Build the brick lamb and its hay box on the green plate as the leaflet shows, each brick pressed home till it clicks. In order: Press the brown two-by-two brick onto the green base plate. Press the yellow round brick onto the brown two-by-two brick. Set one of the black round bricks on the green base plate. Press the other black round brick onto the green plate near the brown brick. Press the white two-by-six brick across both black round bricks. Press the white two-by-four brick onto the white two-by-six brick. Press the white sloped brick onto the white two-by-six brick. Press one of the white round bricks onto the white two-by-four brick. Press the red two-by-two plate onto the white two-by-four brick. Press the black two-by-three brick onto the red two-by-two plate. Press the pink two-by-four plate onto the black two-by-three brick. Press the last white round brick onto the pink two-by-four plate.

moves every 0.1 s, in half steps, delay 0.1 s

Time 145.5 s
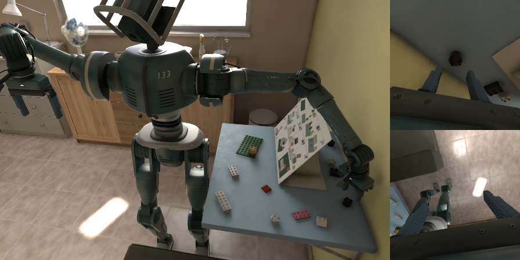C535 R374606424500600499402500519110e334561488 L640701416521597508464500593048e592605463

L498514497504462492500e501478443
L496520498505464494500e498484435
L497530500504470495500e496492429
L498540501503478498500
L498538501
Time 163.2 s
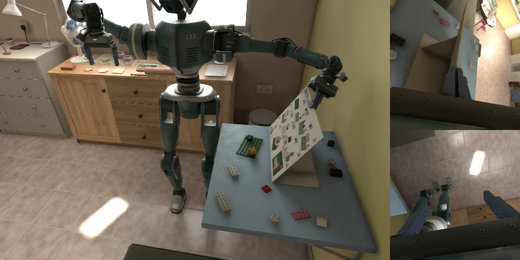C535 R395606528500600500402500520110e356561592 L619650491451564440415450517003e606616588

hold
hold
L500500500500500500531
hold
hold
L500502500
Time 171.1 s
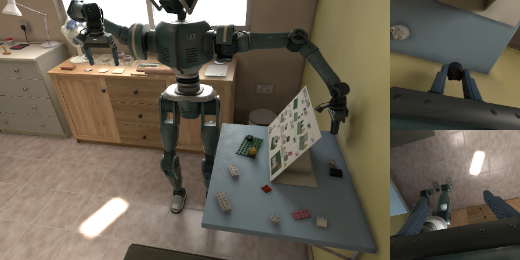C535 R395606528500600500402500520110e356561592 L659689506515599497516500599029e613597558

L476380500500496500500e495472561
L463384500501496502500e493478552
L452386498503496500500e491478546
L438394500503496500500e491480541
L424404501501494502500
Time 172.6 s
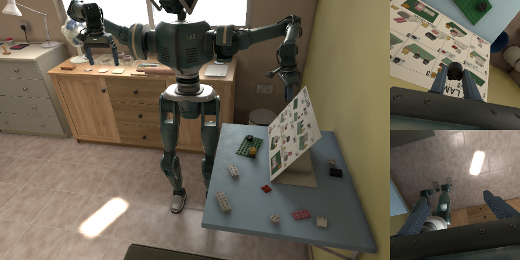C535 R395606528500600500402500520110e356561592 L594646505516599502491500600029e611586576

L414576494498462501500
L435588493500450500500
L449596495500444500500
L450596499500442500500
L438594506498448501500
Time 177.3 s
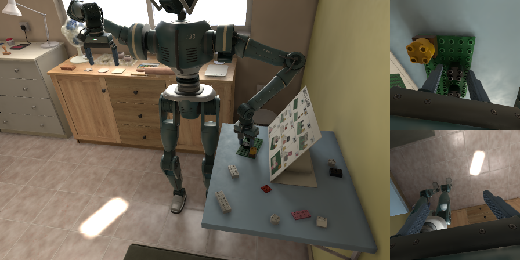C535 R395606528500600499402500520110e356561592 L555711506509599511421500562048e605614530

L500478500
L496456491500496500500
L490434480497486502500
L481430457495478504500
L469446431494472505500
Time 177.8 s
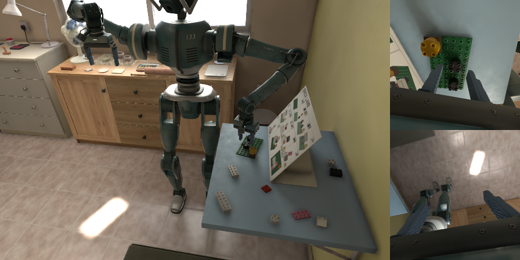C535 R395606528500600500402500520110e356561592 L553700504507599510418500557048e606611532

L460466411494472505500
L457482403492472503500
L457492400492472503500
L456496399491470504500
L458498397490470503500e453520443
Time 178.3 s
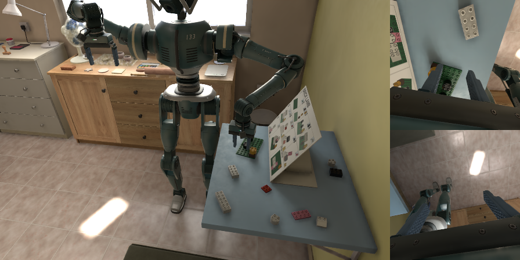C535 R395606528500600499402500520110e356561592 L543693479502600505406500534048e600614522

L459498399490470503500e452514444
L458496397490470503500
L457498400490470500500
L458498397490472500500
L459498399490472500500
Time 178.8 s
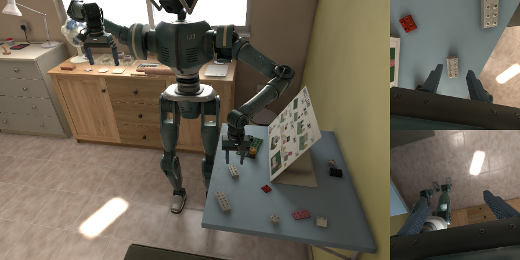C535 R395606528500600499402500520110e356561592 L531692453500600497400500507048e586619507

L459500399490472500500
L459504399490472500500
L462516407489470498500
L471532422489472498500
L481542447492478499500
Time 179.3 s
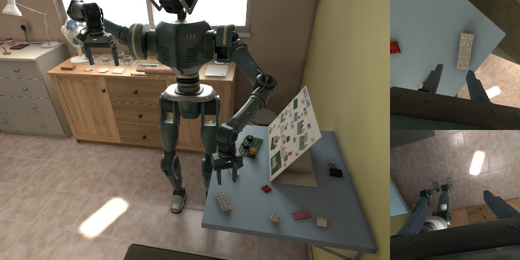C535 R395606528500600499402500520110e356561592 L521694427502599489402500480048e565623494

L490540473494484499500
L497530490496492498500
hold
L502504499
hold
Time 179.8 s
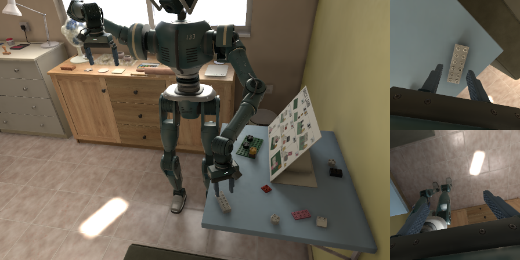C535 R395606528500600499402500520110e356561592 L519701422504599486404500471048e554626492

hold
hold
L495512496
L493524493
L491540494500502500500
L495546496
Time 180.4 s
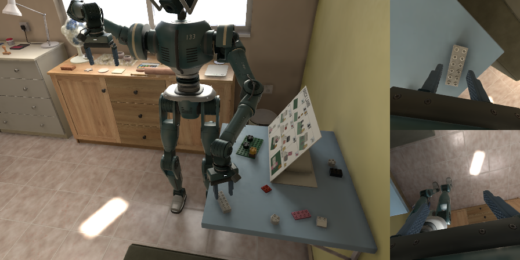C535 R395606528500600500402500520110e356561592 L518704421504599486404500471048e552627492

L497540500
L499524498
L500512500
hold
hold
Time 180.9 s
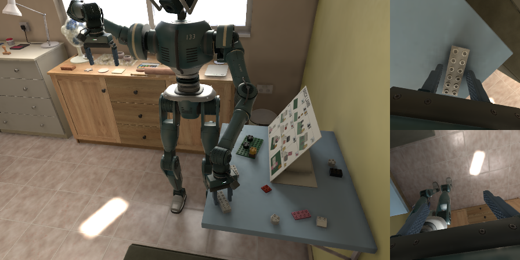C535 R395606528500600499402500520110e356561592 L517712421504599486404500472048e546631492

L502500499500500500460
L500500500500500500460
L500500500500500500460
L500500500500500500464
hold
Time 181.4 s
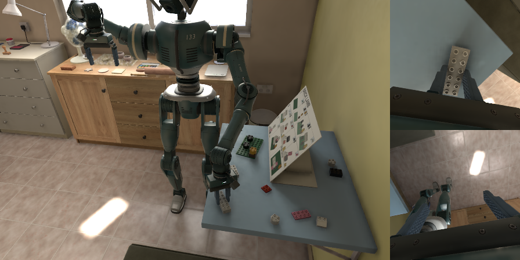C535 R395606528500600499402500520110e356561592 L518712421504599486404500472030e546631492

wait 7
L498486501
L500468503500502500500
L509444516500508500500
L520432537500516500500
L530438562500520500500
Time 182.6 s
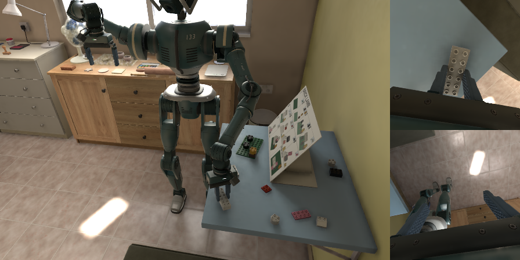C535 R395606528500600500402500520110e356561592 L518706422504599486403500474030e552628492

L536458583500520500500
L541476594503520500500
L545486599503520500500
L545494599503520500500
L544496601502520499500
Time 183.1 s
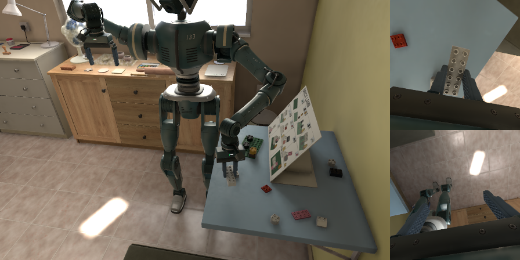C535 R395606528500600500402500520110e356561592 L527695442501599485400500492030e579623502

L543496600502520499500
L542496598503520500500
L543496597501520502500
L543496597500520500500
L542498598502520499500
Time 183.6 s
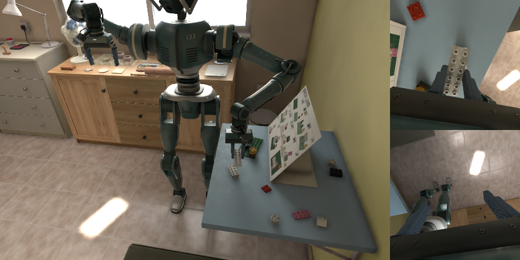C535 R395606528500600500402500520110e356561592 L538694468498599485401500510030e598617519

L541496597502520499500
L542496595501520502500
L542498595501520502500
L543502597502520499500
L540510592502520499500
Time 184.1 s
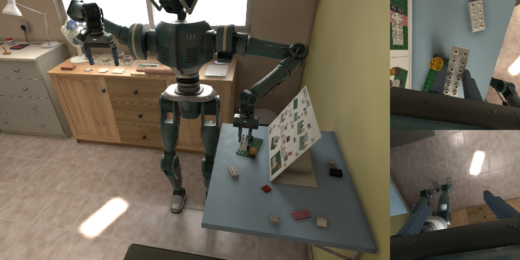C535 R395606528500600500402500520110e356561592 L550693494496599486404500528030e609605538

L535524579500520500500
L529536563500518500500
L517538540501512502500
L507532517500508500500
L502520503
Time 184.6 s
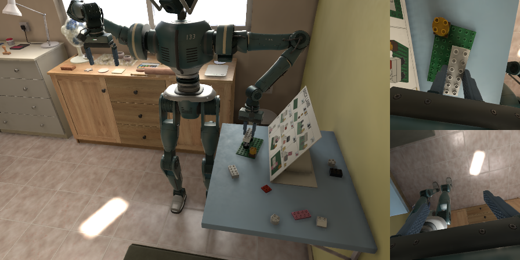C535 R395606528500600500402500520110e356561592 L558699513494599487410500543030e612597548

hold
hold
hold
L499506498
L498512497
L497512500
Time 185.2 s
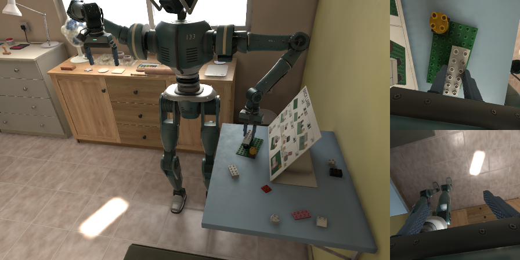C535 R395606528500600499402500520110e356561592 L558702513494599487411500545030e612598547

L501510502
L502508503
L500508503
L500512500
L499518498
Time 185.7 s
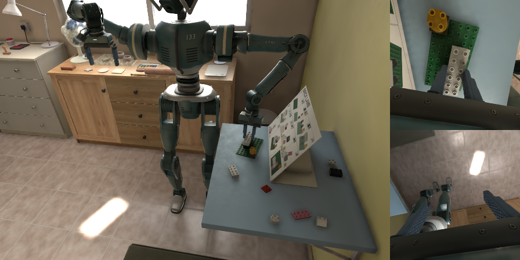C535 R395606528500600499402500520110e356561592 L558705513494599487411500545030e612600545

L499522498501500502500
L499526498
hold
hold
L499512498
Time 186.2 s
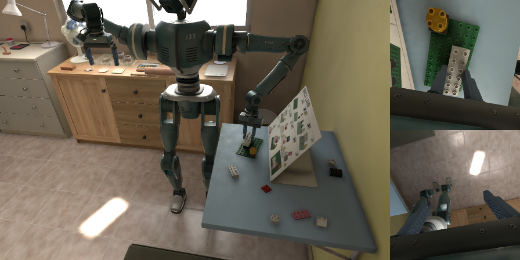C535 R395606528500600499402500520110e356561592 L558706513494599487411500545030e611601545

L499504498
L499502498
hold
hold
hold
L500502500500502500518
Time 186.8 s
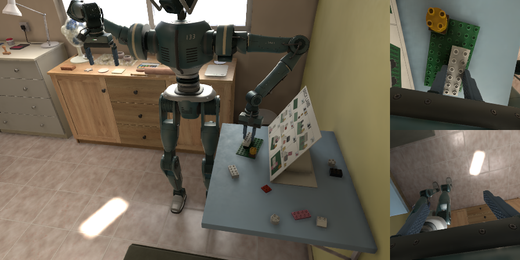C535 R395606528500600499402500520110e356561592 L558706513494599487411500545030e611601545

hold
hold
hold
L500498500
L500486500
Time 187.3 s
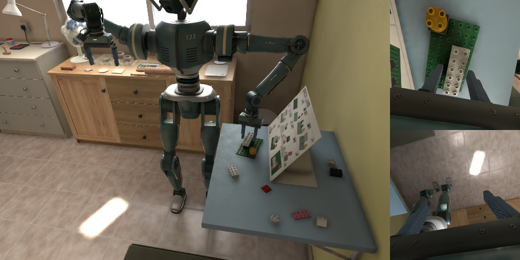C535 R395606528500600499402500520110e356561592 L558706513494599487411500546048e611601545

L498470497500498500500
L493452488503490500500
L487442472504482499500
L474456444506476498500
L462476421506470498500
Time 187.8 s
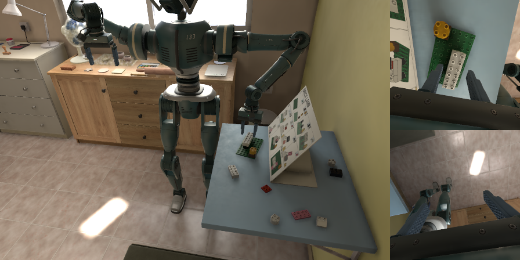C535 R395606528500600499402500520110e356561592 L556696509495599489407500537048e612597547

L455492407506468498500
L453498405506468498500e465554414
L456500409506468498500e458546415
L456498406506468498500
L456502409507468500500
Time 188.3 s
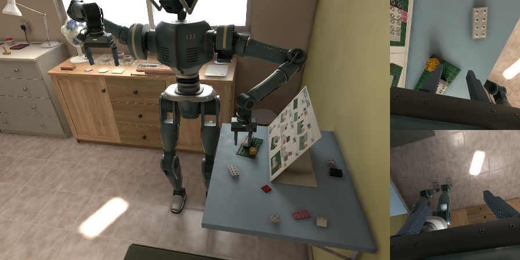C535 R395606528500600499402500520110e356561592 L545694485499600494400500509048e605610529

L456504409507468500500
L462518421506470501500
L469530436503474500500
L482536461503482500500
L493532483502490499500
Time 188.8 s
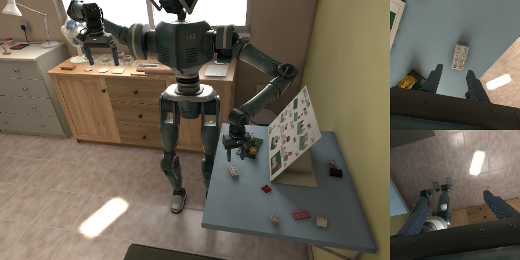C535 R395606528500600499402500520110e356561592 L535698465500600500401500483048e591620512

L500520497500494500500
hold
hold
L500500500
L499502498500502500500
L495514496500504500500
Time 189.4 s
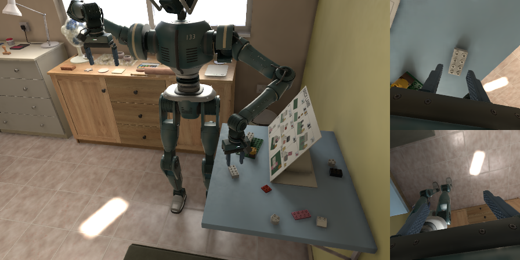C535 R395606528500600499402500520110e356561592 L534701464500600500402500479048e589622510

L494526495500504500500
L494540495500504500500
L496546495
L499538498
L500524500
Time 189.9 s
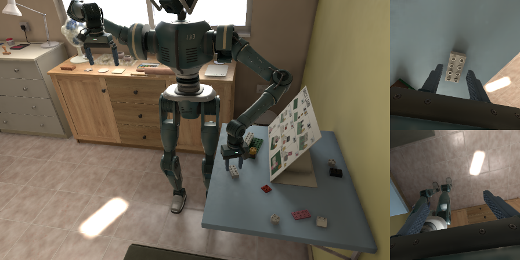C535 R395606528500600500402500520110e356561592 L533709463500600500402500482048e586626509

L500512500
hold
hold
L500500500500500500460
L500500500500500500460
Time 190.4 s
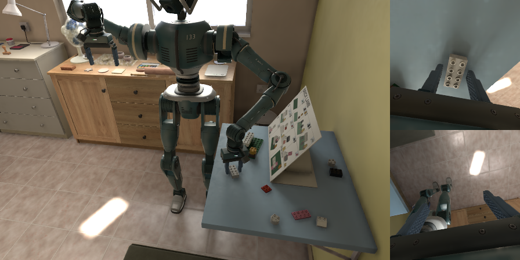C535 R395606528500600499402500520110e356561592 L533712463500600500402500482048e585627509

L500500500500500500460
L500500500500500500461
hold
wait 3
L500486500500502500500
L501468502
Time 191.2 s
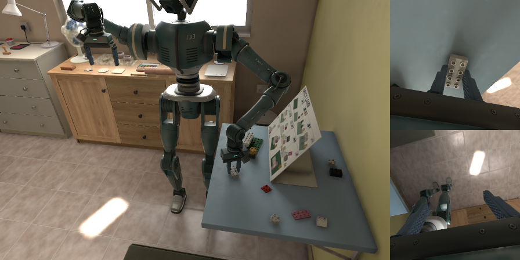C535 R395606528500600500402500520110e356561592 L533712463500600500402500482030e585627509

L505444511500508500500e525466507
L512428523500514500500
L524434547500522500500
L535452571502528499500
L542472585503530500500
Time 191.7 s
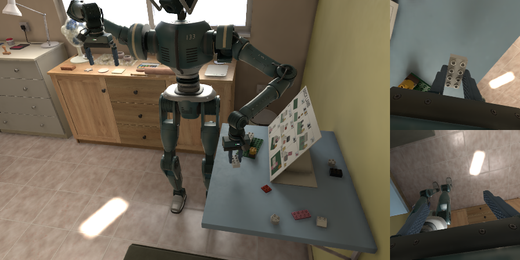C535 R395606528500600500402500520110e356561592 L536698468500600500400500492030e592620513

L544482591503530500500
L544488591501532502500
L544488591500532500500
L544488591502532499500
L544492587502530499500
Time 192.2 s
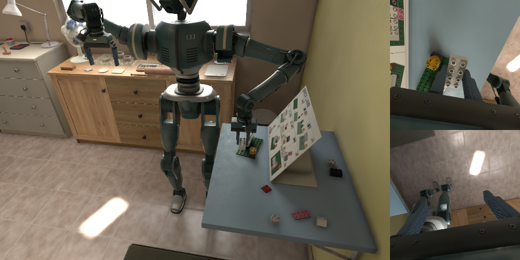C535 R395606528500600500402500520110e356561592 L547693491500600500402500520030e606610530

L538506576502528499500
L530520562501526502500
L517526537501518502500
L509526516500510500500
L502518503
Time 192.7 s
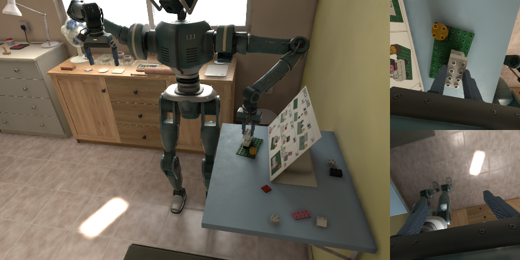C535 R395606528500600500402500520110e356561592 L556695509500600501410500543030e611601543

hold
L500500500500500500500
hold
L499500498
L499506496
L499512496500502500500
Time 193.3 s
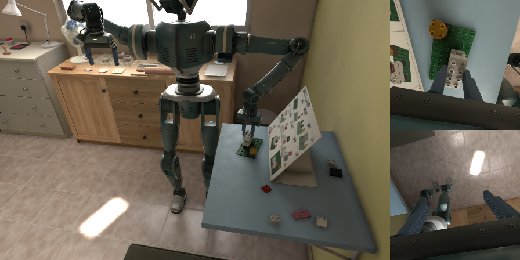C535 R395606528500600499402500520110e356561592 L556698510500600501411500545030e611602542

L499512498
L500510503
L501508504
L501508504
L500512500
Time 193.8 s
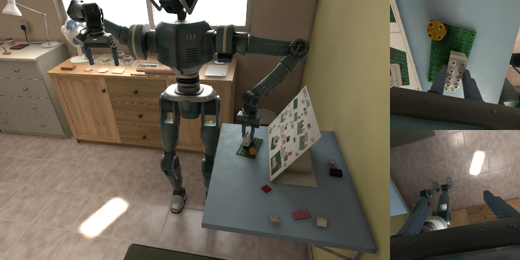C535 R395606528500600499402500520110e356561592 L556700510500600501411500546030e610604541

L500518500500500500500
L500524500
L500528500
hold
hold
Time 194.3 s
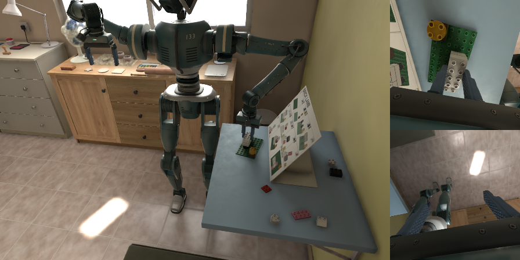C535 R395606528500600499402500520110e356561592 L556701510501600500411501545030e610604540

L500514500
L500506500
L500504500
hold
hold
hold
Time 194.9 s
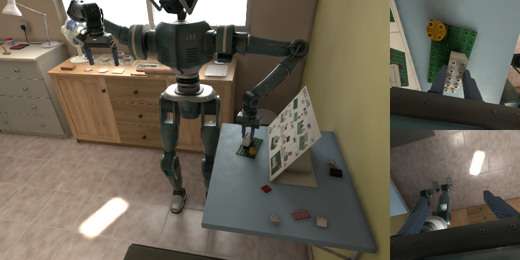C535 R395606528500600499402500520110e356561592 L556701510500600500411500546030e610604541

L500504500500500500518
hold
hold
hold
L500498500
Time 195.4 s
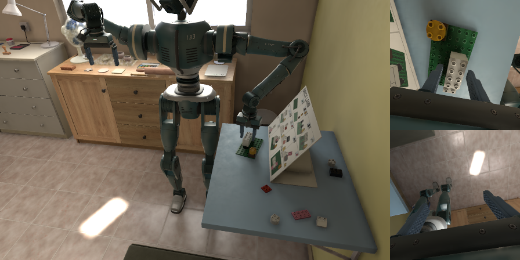C535 R395606528500600500402500520110e356561592 L556702510500600500411500546048e610604540

L500484500
L502466499500498500500
L504436495500488500500
L510414490500476500500
L521418482500462500500
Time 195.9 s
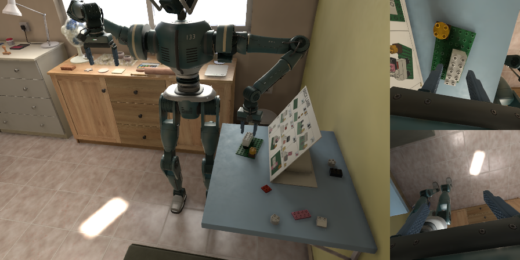C535 R395606528500600500402500520110e356561592 L557692509500600500408500540048e611601543

L534438473500450500500
L541456465500442500500
L543468461500440500500e504494522
L545474463502440499500
L545476463500442500500
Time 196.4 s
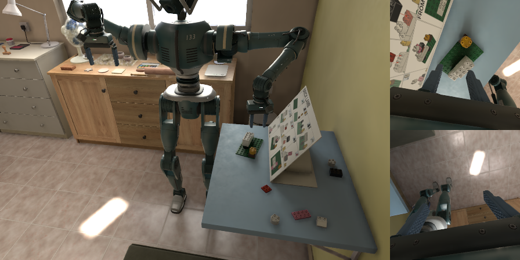C535 R395606528500600500402500520110e356561592 L566678501500600500400500493048e613594552

L541482465500444500500
L535488470499448498500
L523502481500462500500
L510510490500476500500
L503510498500488500500
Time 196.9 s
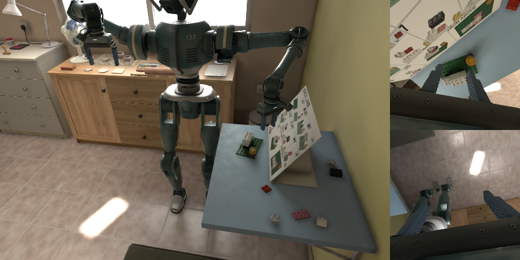C535 R395606528500600499402500520110e356561592 L575675493499600500412500452048e613593553

hold
L500502500
hold
B501500500
L500500500 B507500500
B519500500
B533500500
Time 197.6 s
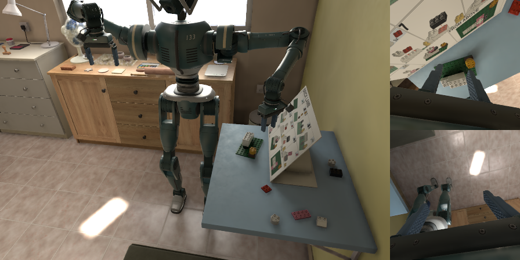C535 R395606527500600499402500520110e356561591 L575676493499600500414500449048e612594552

L498502494502500499500 B545500500
L499502496 B555500500
B562500500
B565500500
B564500500
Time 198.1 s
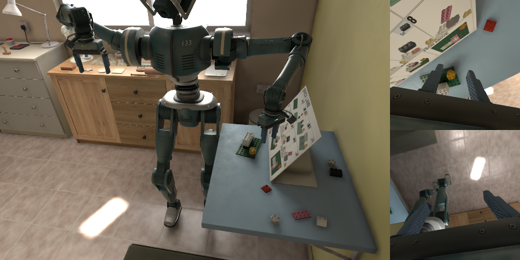C535 R390606504500600499402500520110e351561567 L570676469500600500414500449048e608594528

B561500500
B555500500
B546500500
B535500500
B521500500
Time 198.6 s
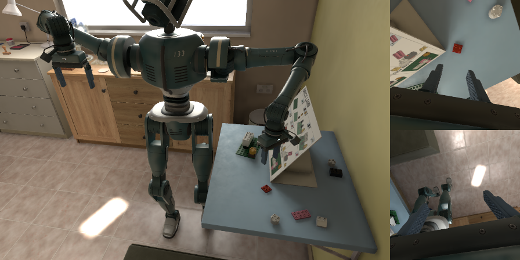C535 R384606473500600500402500520110e345561537 L564677438500600501414500449048e602594498

B508500500
hold
hold
hold
hold
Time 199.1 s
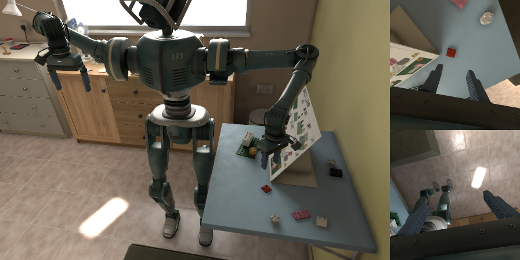C535 R383606469500600499402500520110e344561532 L563676434500600501414500449048e601594493

hold
hold
L502490499500492500500
L503482498500484500500
L510474490500468500500
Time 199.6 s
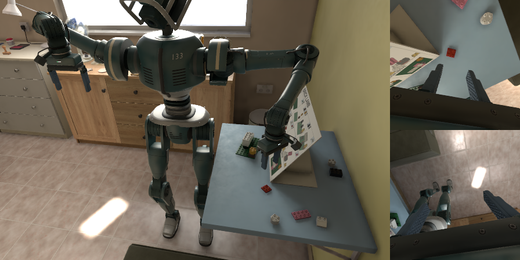C535 R383606468500600499402500520110e344561532 L563676433500600501415500447048e601594493

L520474483500454500500
L531482475500446500500
L538494467500444500500
L540504463500442500500
L545510463499442498500
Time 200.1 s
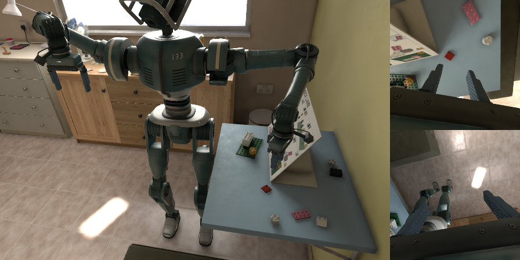C535 R383606468500600499402500520110e344561532 L569671428499600500442500418048e601593493

L545512463499442498500
L545512463500442500500
L542514462500442500500
L543514464499442498500
L543514464499442498500
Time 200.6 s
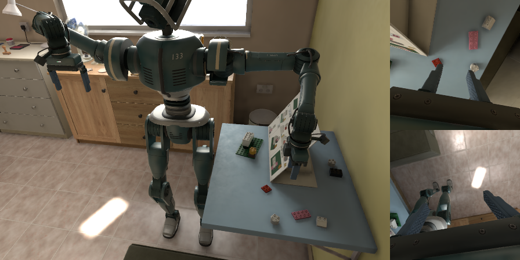C535 R383606468500600499402500520110e344561532 L581674419499600500492500400048e600596488

L543512464500442500500
L542514462500442500500
L543514464502442499500
L543514464500442497500
L545516463499442498500
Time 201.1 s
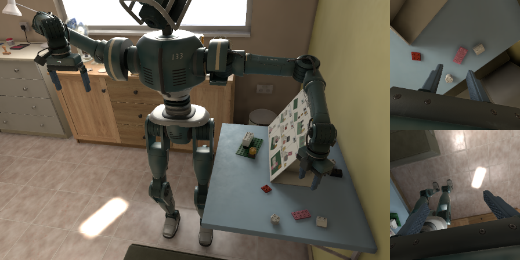C535 R383606468500600499402500520110e344561532 L592677409499600500545501410048e598601481

L545520463499442498500
L545528463500442500500
L540546466500442500500
L535562470500444500500e475530452
L526574478499452498500
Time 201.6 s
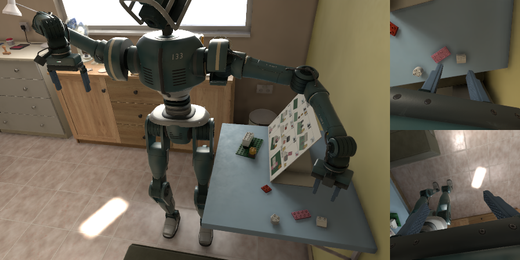C535 R383606468500600499402500520110e344561532 L603684399499600500584501446048e594607471

L517574485499462498500
L508564494502476499500
L502542496500486500500
L502520499499494498500
hold
